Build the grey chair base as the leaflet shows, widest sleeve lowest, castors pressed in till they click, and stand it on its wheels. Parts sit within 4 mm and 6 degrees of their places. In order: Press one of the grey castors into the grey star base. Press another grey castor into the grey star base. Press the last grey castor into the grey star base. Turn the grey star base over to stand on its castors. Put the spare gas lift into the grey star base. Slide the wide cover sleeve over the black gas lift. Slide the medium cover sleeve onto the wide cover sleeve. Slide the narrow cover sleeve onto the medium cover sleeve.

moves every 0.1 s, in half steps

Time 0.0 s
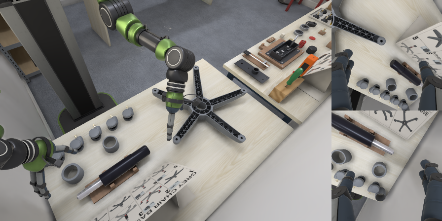C556 R422653297511599489467493406126t500425646i512574647m488574647e363594360 L516649344507599488471490405126t500575645i512426647m488426647e458595432

R498498501t500501500i500499500m500499500 L498498501t500499500i500501500m500501500
R499500503497496499500t500509500i500491500m500491500 L496498500500504496500t500491500i500509500m500509500
R499502506492488498500t500512500i500488500m500488500 L490496499500510488500t500488500i500512500m500512500
R501506509485472498500t500511499i500489499m500489499 L482494497500520474500t500489500i500511500m500511500
R501508513475456497500t500510499i500490499m500490499 L471494494498532459500t500489500i500511500m500511500
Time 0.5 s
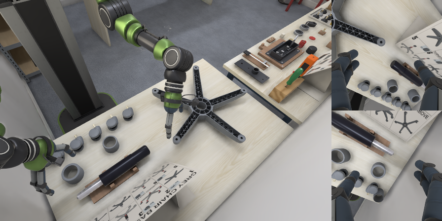C556 R422653297513598486473490404108t500437646i512562647m488562647e363595361 L515649343512599487467492406109t500564646i512438647m488438647e457596432

R502510518467442497500t500501500i500499500m500499500 L464492491499542444500t500489500i500511500m500511500
R501512525463434497500t500509501i500493501m500493501 L460492492499550437500t500489500i500511500m500511500
R500512531464428499500t500505500i500495500m500495500 L459492490500554434500t500498500i500501500m500501500
R498510534467426499500t500507501i500494501m500494501 L459492490500556434500t500489500i500508500m500508500
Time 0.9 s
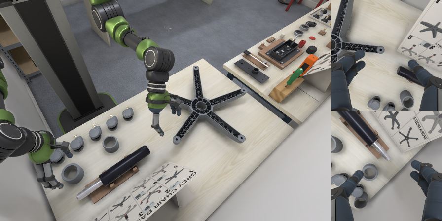C556 R423655300521594473506471404092t500445646i512554647m488554647e361599368 L510648341538590480443506418086t500552646i512449647m488449647e447602437

R496510540469424503500t500516500i500487500m500487500 L459494490501556433500t500499500i500501500m500501500
R494510544473422505500t500504500i500497500m500497500 L459496490502556435500t500490500i500508500m500508500
R490510548475422509500t500496499i500503499m500503499 L460496492504556434500t500500499i500501500m500501500
R486510553477420509500 L460496492504558434500t500501500
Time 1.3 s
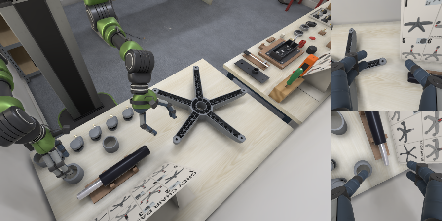C556 R422657306532590470545457422081t500451646i512549647m488549647e357603377 L504647339560572465427531439074t500545646i512454647m488454647e439606444

R479512558481420512500 L461496491504558434500t500504500i500498500m500498500
R474514561483420515500 L461498491505558436500
R469516561485420518500 L464498491508558436500
R464518564488420519500 L464500491508558436500
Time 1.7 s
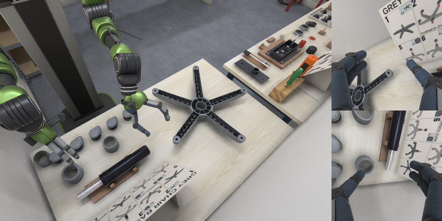C556 R419659316538590477577455454089t500446645i512553646m488553646e353607385 L498646337568550446428560465079t500549646i512452647m488452647e433608451

R457520564490420522500 L464502491510560435500
R451520565492422526500 L464502491510560435500
R443520563494422529500 L465502493511560437500
R436518563498424532500 L466502490511558437500
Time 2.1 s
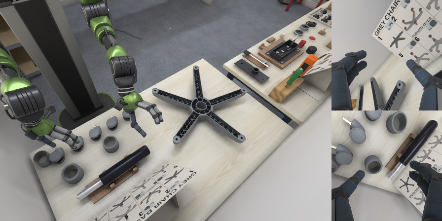C556 R411663326533594488594466495089t500446645i512553646m488553646e347609392 L492646335561529426447584490079t500549646i512452647m488452647e430609456

R429518560499424533500 L467504492513558438500
R423516559501426537500 L468504489513558438500
R419512555502428538500 L469504491515560437500
R417508551504432540500 L469504491515560437500
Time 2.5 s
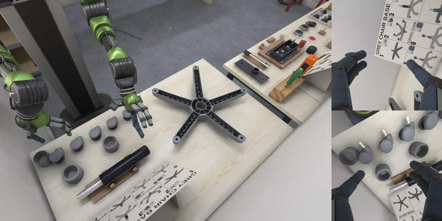C556 R399665336517599499592484535090t500446645i512553646m488553646e341610399 L487646333542517411479597509079t500549646i512452647m488452647e429610458

R425504542504444537500 L469506491515558437500
R440502532504456530500 L469506491516558438500
R460500520503472520500 L469506488518558437500
R479500511 L469506488518558437500
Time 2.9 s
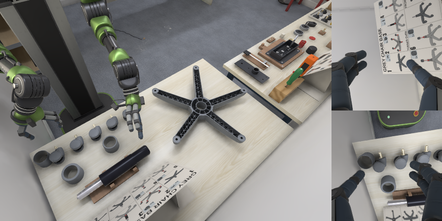C556 R388666342499600504581499559090t500446645i512553646m488553646e336611404 L481647331516515403518597518079t500549646i512452647m488452647e430610458

L468508487520558436500
L469508488521558438500
L468506487521556438500
L469506488521556438500
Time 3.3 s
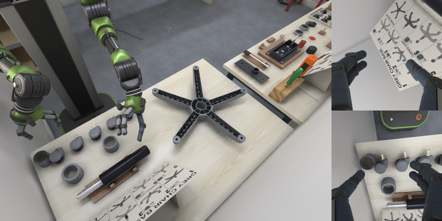C556 R387666342497600504579500561090t500446645i512553646m488553646e335611404 L476649328491525404556581516079t500549646i512452647m488452647e431609455

L468508487522556437500
L468508487522556437500
L467510485524556436500
L467510488524554436500
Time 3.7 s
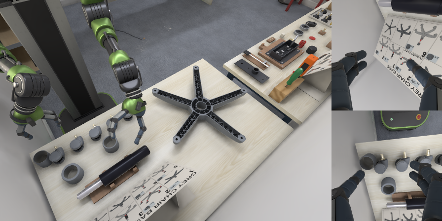C556 R387666342497600504580500561090t500446645i512553646m488553646e335611404 L471651326474543413583555502079t500549646i512452647m488452647e432609452

L466508486524554436500
L466508486524554436500
L466508486524552436500
L467508485523550439500
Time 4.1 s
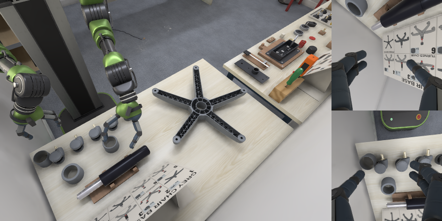C556 R387666342497600504580500561090t500446645i512553646m488553646e335611404 L465653324470564430595523480079t500549646i512452647m488452647e433607447

L471508487520542448500
L478506490515532460500
L485504495509520473500
L491502501505512485500
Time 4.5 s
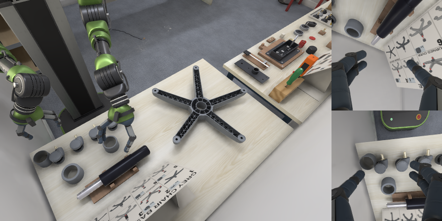C556 R387666342497600504580500561090t500446645i512553646m488553646e335611404 L462655322474577442593503463079t500549646i512452647m488452647e432607443

hold
hold
hold
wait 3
R498498504 L499498503
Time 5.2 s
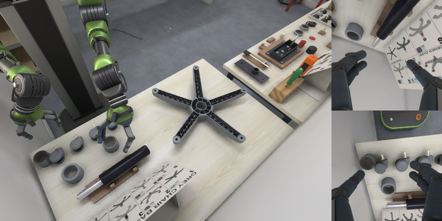C556 R387666342497600504580500561090t500446645i512553646m488553646e335611404 L461655322475579444591500460079t500549646i512452647m488452647e432607443

hold
hold
hold
L499498503
B500502499
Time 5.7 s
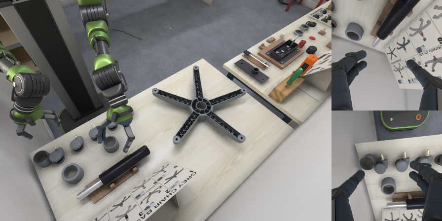C556 R387666342497600504580500561090t500446645i512553646m488553646e335611404 L461655323475579444592500460079t500549646i512452647m488452647e432607443

B501509498
B501519496
B502528493
B503537491
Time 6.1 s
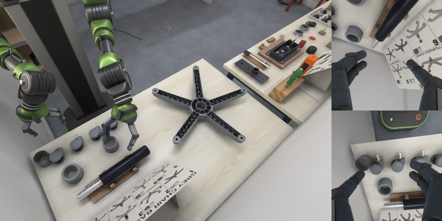C556 R392666346497600504581500559090t500446645i512553646m488553646e340611408 L466655325475579444591500458079t500549646i512452647m488452647e438607446

B504545489
B504552488
B504557486
B505562485
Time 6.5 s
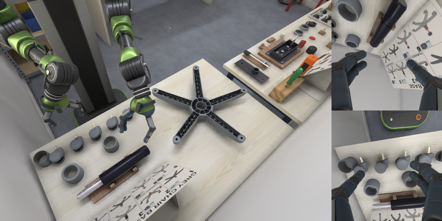C556 R408666357497600504583500556090t500446645i512553646m488553646e357611420 L481655334472579445589500455079t500549646i512452647m488452647e456607455

B505566484
B506568484
B506569483
B506569483
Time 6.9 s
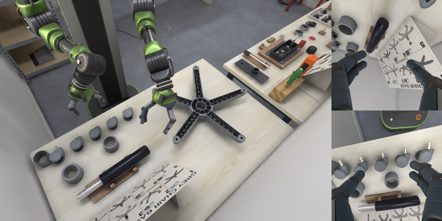C556 R428666370498600504585500552090t500446645i512553646m488553646e380611436 L500655343470579446587500451079t500549646i512452647m488452647e480607465

B505567484
B505564485
B505560485
B504555486
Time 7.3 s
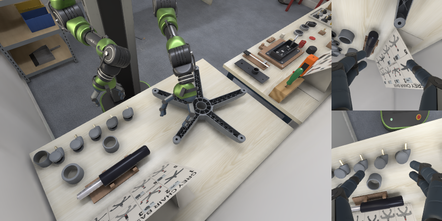C556 R448666381498600504588500548090t500446645i512553646m488553646e403611449 L518655351467579448585500447079t500549646i512452647m488452647e504607474

B503548488
B503541490
B503532492
B502524494
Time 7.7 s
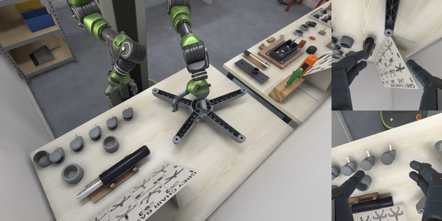C556 R459666387498600504589500546090t500446645i512553646m488553646e418611457 L529655355466579449583500444079t500549646i512452647m488452647e520607479

B501514497
B500506499
hold
hold
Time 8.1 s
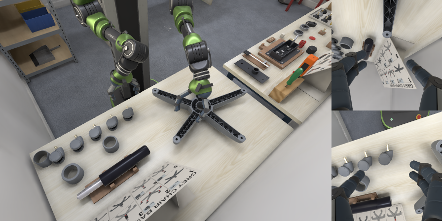C556 R461666389498600504589500545090t500446645i512553646m488553646e421611459 L530655356466579449583500444079t500549646i512452647m488452647e524607480

hold
hold
hold
hold
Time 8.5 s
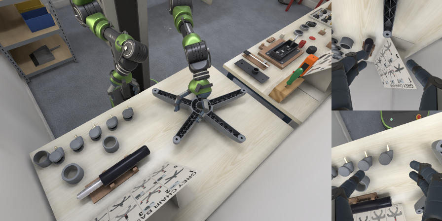C556 R461666389498600504589500545090t500446645i512553646m488553646e421611459 L531655356466579449583500444079t500549646i512452647m488452647e524607480

hold
hold
hold
R499504501 L499502501
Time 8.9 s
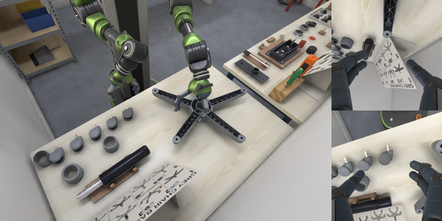C556 R461666389498600504589500545090t500446645i512553646m488553646e421611459 L531655356466579449583500444079t500549646i512452647m488452647e524607480

R500516503e501516499 L500514503e500516497
R501532501e501534499 L501532501e500534497
R500550503e501550499 L500550503e500550497
R500564500e501556499 L500564500e500554497
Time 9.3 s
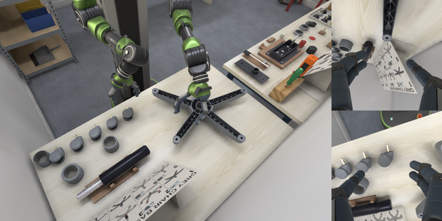C556 R461672389498600504589500545090t500446645i512553646m488553646e421615459 L531661356466579449583500444079t500549646i512452647m488452647e524611480

R499566501e501556499 L499566501e500556497
R499560501e501556499 L499560501e500556497
R500554503e501556499 L500554503e501556499
R500552503e501556499 L500552503e501556499
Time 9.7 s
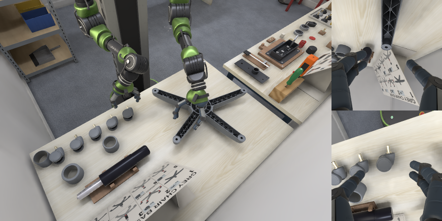C556 R461682389498600504589500545090t500446645i512553646m488553646e421624459 L531671356466579449583500444079t500549646i512452647m488452647e524620480

R500554503e501556499 L500554503e500556497
R499554501e501556499 L500552503e500556497
R499544501e501556499 L499544501e501556499
R499528501e501544499 L500528500e501542499
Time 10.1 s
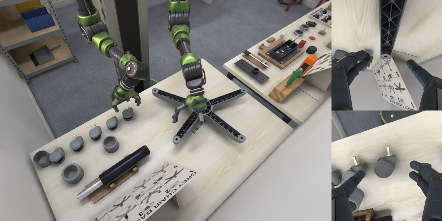C556 R461691389498600505589500545090t500446645i512553646m488553646e421633459 L531679356466579449583500444079t500549646i512452647m488452647e524629480

hold
hold
L500500503
hold
hold
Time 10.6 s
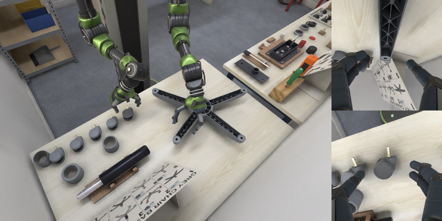C556 R461691389498600504589500545090t500446645i512553646m488553646e421636459 L531680356466579449583500444079t500549646i512452647m488452647e524632480

R500508500504500502500t500505500i500494500m500494500 L499508501t500496500i500504500m500504500
R500516500510500505500 L499518501
R500532497516500509500t500505500 L497534500t500496500i500504500m500504500
R499542496521500511500t500505500i500495500m500495500 L496548498t500496500i500504500m500504500
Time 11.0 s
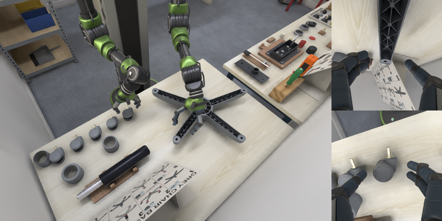C556 R461695388495599510589500545079t500451645i512547646m488547646e423636457 L530684356466579449583500444072t500545646i512456647m488456647e524632480

R499550496521500511500t500505500i500495500m500495500 L495556497t500496500i500504500m500504500
R499548496518500508500t500505500i500495500m500495500 L495558497t500495500i500505500m500505500
R499540499511500506500t500505500i500495500m500495500 L496552498t500495500i500505500m500505500
R499530501t500505500i500495500m500495500 L499544501t500495500i500505500m500505500
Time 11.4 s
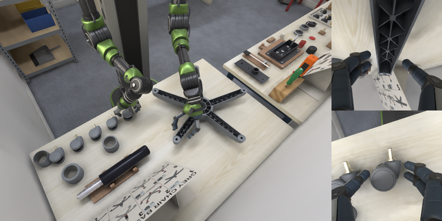C556 R461702388490598520589500545067t500458645i512542646m488542646e428636451 L530693355466579449583500444061t500539646i512461647m488461647e524631478

R500518503t500505500i500495500m500495500 L500530503t500495500i500505500m500505500
R500510503t500505500i500495500m500495500 L500520503t500495500i500505500m500505500
Rt500505500i500495500m500495500 Lt500495500i500505500m500505500
Rt500505500i500495500m500495500 Lt500495500i500505500m500505500
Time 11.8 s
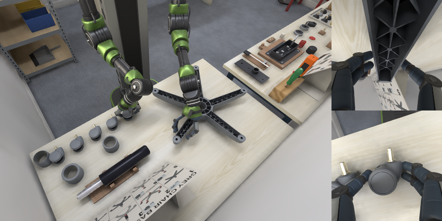C556 R461704388490597520589500545056t500463645i512536646m488536646e428635451 L530696355466579449583500444049t500534646i512467647m488467647e524631477

Rt500505500i500495500m500495500 Lt500494500i500506500m500506500
Rt500501500i500501500m500495500 Lt500494500i500506500m500506500
Rt500499500i500502500m500495500 Lt500494500i500506500m500506500
Rt500498500m500495500 Lt500494500i500506500m500506500
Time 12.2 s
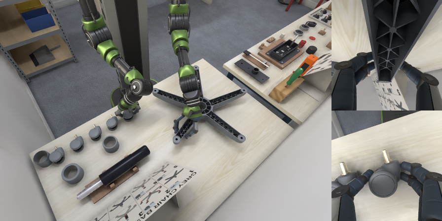C556 R461704388490597520589500545051t500465646i512535646m488531647e428635451 L530697355466579449583500444035t500526646i512474647m488474647e524631477

Rt500501500i500499500m500501500 Lt500494500i500506500m500506500
Rt500510498i500493499m500494499 Lt500499499i500506499m500506499
Rt500520495i500486498m500488497 Lt500494498
Rt500524493i500482496m500481495 Lt500485494i500511496m500511496
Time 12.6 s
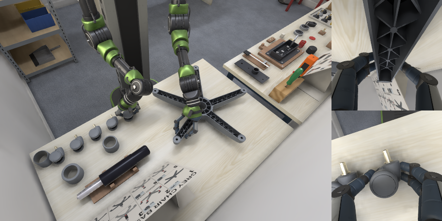C556 R461704388490597520589500545045t500470644i512532646m488531647e428635451 L530697355466579449583500444031t500525646i512477647m488477647e524631477

R499488501496500498500m500480494 L497498503500502500500t500476490i500516494m500516494
R500474503490500495500t500522494i500481496m500478494 L493498504500504500500t500475490i500518494m500518494
R504448502479500489500 L483498508500510500500i500518494
R510426499471498483500 L477498513500514500500m500518494
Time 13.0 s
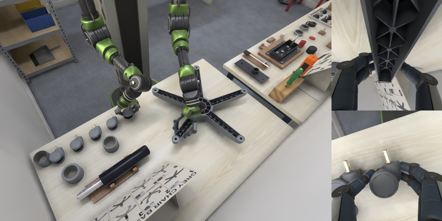C556 R461700388493599513589500546044t500470645i512531646m488530646e426636453 L528697356464579450581500441029t500524645i512477647m488477647e524631477

R525408489463496477500 L473498524500520500500
R544398477458492471500 L478498536499522499500
R564394464452488465500 L489498550499524499500
R580396455450484459500 L501500558499522499500
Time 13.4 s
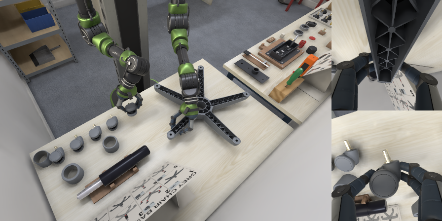C556 R469684383510599490587497550044t500470645i512531646m488530646e421636460 L524696361458579455573500432029t500523645i512477647m488477647e524632481

R592406450450482453500 L508500557500518500500
R599416446450480451500 L510500547500514500500
R602434443452478446500 L510500532
R602454440452478444500
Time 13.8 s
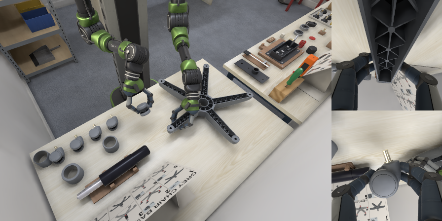C556 R485671373538586467578489561044t500470645i512531646m488530646e418636462 L525696368455579458568500427029t500523645i512477647m488477647e524634487

R603478438457478440500
R603496438458476438500 L503500506
R600514440462476437500
R592526444465476440500
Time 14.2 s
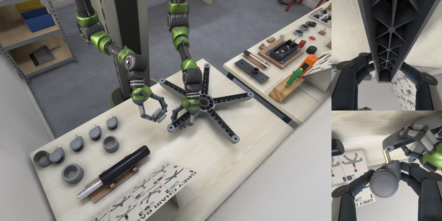C556 R503670362568560457564481574044t500470645i512531646m488530646e418636463 L526697368455579458568500427029t500523645i512477647m488477647e524634488

R573528456474480450500
R554524468482484462500
R531516483490490477500
hold
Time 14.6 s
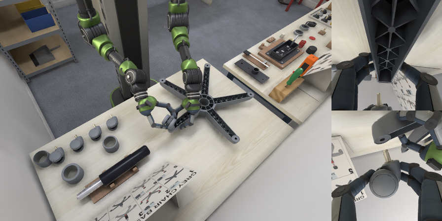C556 R512672357581541458554477581044t500470645i512531646m488530646e420636460 L526697368455579458568500427029t500523645i512477647m488477647e524634488

hold
hold
hold
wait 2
R500504500495502494500
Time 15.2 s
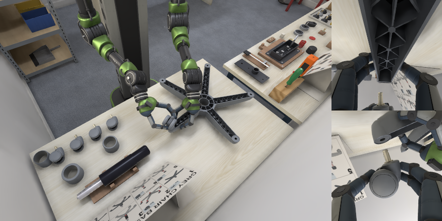C556 R512673357582539458553476582044t500470645i512531646m488530646e420636460 L526697368455579458568500427029t500523645i512477647m488477647e524634488

R503510500492502488500
R504518502487502482500
R505522503487500479500
R504522504
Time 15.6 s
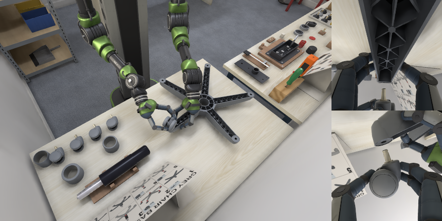C556 R513676357585528455551477583044t500470645i512531646m488530646e420636460 L526697368455579458568500427029t500523645i512477647m488477647e524634488

R501520504495498491500
R500518503
R500518503
R500522503
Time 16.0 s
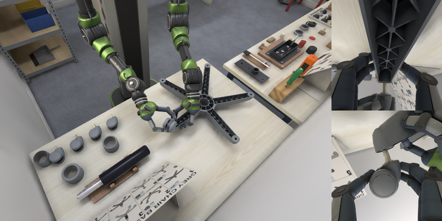C556 R513679357586526455550477583044t500470645i512531646m488530646e421636460 L526697368455579458568500427029t500523645i512477647m488477647e524634488

R500528503
R499536501
R499542501
R499542501 Lt500477491i500519493
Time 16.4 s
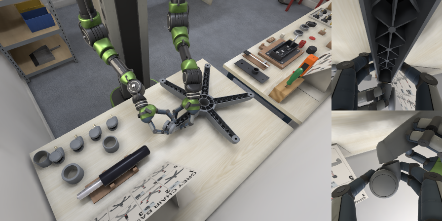C556 R513684357586525455550477583044t500470645i512531646m488530646e422636459 L526697368455579458568500427029t500524645i512477647m488477647e524634488

R499540501
R500532503
hold
R498504504
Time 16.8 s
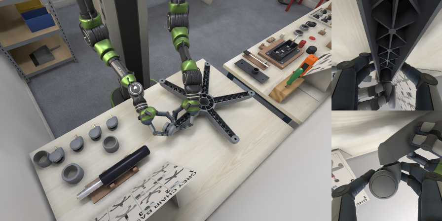C556 R513688356586525455550476583044t500470645i512532646m488529646e423636457 L526699369455580459568501427029t500524645i512477646m488478647e524634487

R498490504
R498480504
R500474503
R499480501
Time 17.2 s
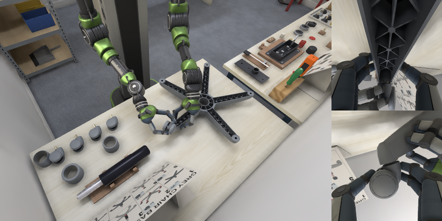C556 R513685357586526455550477583044t500470645i512532646m488530647e422636458 L526697369455579458568500427029t500524645i512477646m488478647e524634488

hold
R499494501
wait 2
Rt500516496i500485497m500484496 L500498503t500482494i500514496m500514496
R496496504t500505499i500495499m500494499 L500496503t500494498i500505499m500505499
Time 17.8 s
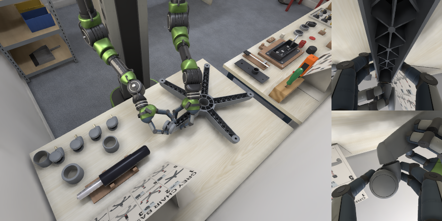C556 R513684357586526455550478583044t500470645i512532646m488530647e422636459 L526697368455579458568500427029t500524645i512477646m488478647e524634488

R488492508t500499500i500501500m500501500 L501494504t500501500i500499500m500499500
R477486513t500498500i500502500m500502500 L501488504t500502500i500498500m500498500
R456476523501502501500t500497500i500503500m500503500 L504468507t500503500i500497500m500497500
R437466532501504504500t500496500i500504500m500503500 L508444509t500504500i500497500m500497500
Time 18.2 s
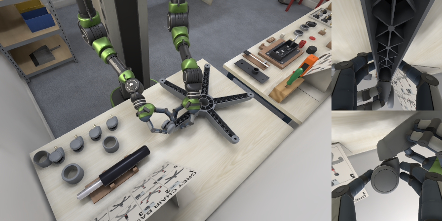C556 R510682358585526455551477583049t500467645i512534646m488533647e419636461 L526695369455579458568500427035t500526645i512474647m488474647e524634488

R424460536502512517500t500488500i500512500m500512499 L515424508500494500500t500512500i500489499m500488499
R417458534504520529500t500481500i500519500m500519499 L525418504500486500500t500519500i500482499m500481499
R415462528510528542500t500483501i500515500m500517500 L543430488500472500500t500519501i500482500m500481500
R414466526516534550500 L560450471500458500500t500512500
